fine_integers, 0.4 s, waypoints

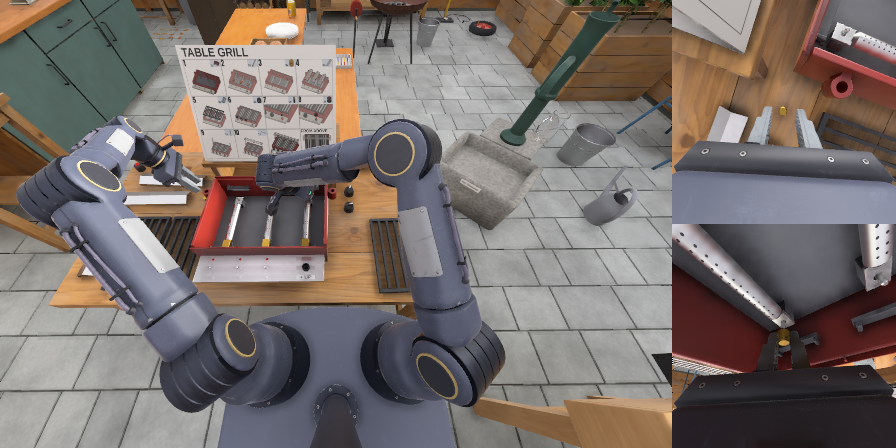R 530 85 908, 43 -26 -87, 51 86 0, 15. L 574 455 906, 9 -33 -94, -97 -25 0, 31. Base. Camera 43 1 1503, 53 -1 -85, -2 -100 0
52967,8486,90817,6921,25383,-1883,1480,57444,45501,90611,22980,-17709,4062,3094,0,0,0

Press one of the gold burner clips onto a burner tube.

52997,8481,89237,6925,25385,-1848,0,57433,45426,90662,22947,-17743,3978,3094,19,-13,0
